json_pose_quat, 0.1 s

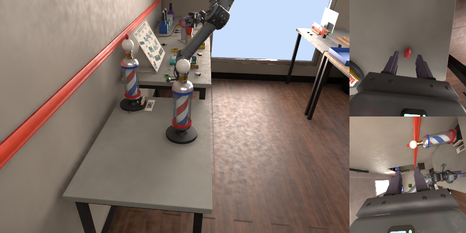R 362 61 442, 59 81 0, 0 0 -100, 34. L 342 423 48, 0 0 -100, -42 -91 0, 46. Base. Camera 251 1806 822, 8 -84 -54, -100 -10 0
{"right": {"position": [0.362, 0.061, 0.442], "rotation": [0.673, -0.671, 0.218, -0.219], "gripper": 0.034}, "left": {"position": [0.342, 0.423, 0.048], "rotation": [0.002, 0.977, -0.215, -0.001], "gripper": 0.046}, "base": [0.000, 0.000, 0.000]}

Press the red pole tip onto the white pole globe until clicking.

{"right": {"position": [0.362, 0.062, 0.441]}}
